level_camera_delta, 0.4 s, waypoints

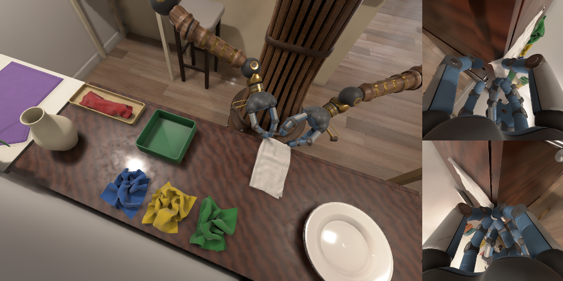R 253 722 412, 28 52 -81, 82 31 48, 8, tips 0 -15 176, 13 -1 176, -1 13 176, -10 0 174. L 344 742 409, -78 48 -40, 26 -33 -91, 59, tips 0 39 179, 39 0 179, 0 -39 178, -39 0 179. Base. Camera 745, 2 88 47, 100 -2 0

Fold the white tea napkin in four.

R500500500500500500492t500504498i495500498m501495498r503500499 L488500492499500501505t500503500i503500500m500497500r497500500 B500500500
